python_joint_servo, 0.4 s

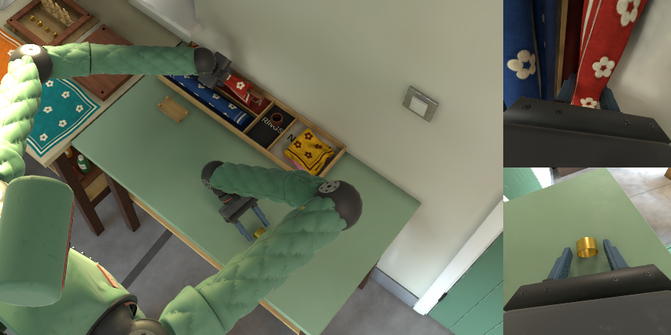R joints 87 12 -130 102 86 -106 9, 595 -112 31, -9 -83 -56, -99 10 1, 58. L joints 69 45 -89 81 55 -52 -41, 956 326 33, 47 -1 -88, 88 0 47, 40. Torso joints 736. Base. Camera 16 -562 1809, 36 30 -88, 64 -77 0
right.servo_j([1.519, 0.211, -2.269, 1.773, 1.503, -1.858, 0.161])
right.gripper.move(0.058)
left.servo_j([1.196, 0.777, -1.558, 1.421, 0.956, -0.914, -0.721])
left.gripper.move(0.040)
torso.move(0.736)
base.move(0.000, 0.000, 0.000)

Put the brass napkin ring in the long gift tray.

right.servo_j([1.511, 0.227, -2.273, 1.770, 1.498, -1.848, 0.168])
right.gripper.move(0.055)
left.servo_j([1.196, 0.778, -1.558, 1.421, 0.957, -0.914, -0.722])
